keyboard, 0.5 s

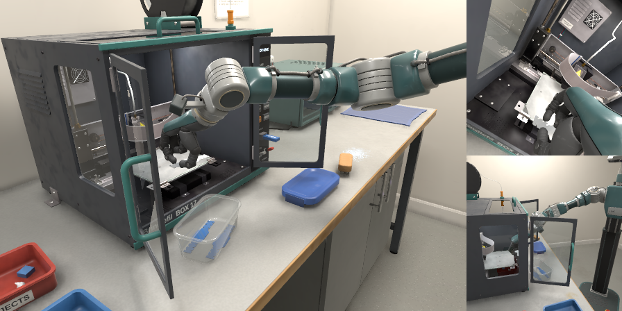R -125 305 660, -10 99 0, -78 -8 62, 4, tips 18 33 107, 19 59 107, 6 45 65, -10 41 58, -21 41 53. Camera 427, -1 39 92, 100 2 0

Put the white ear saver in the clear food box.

> d35 r5 s61 k11 q7 j8 x4 middle 0 0 -1 ring 0 1 -1 little 0 1 -1
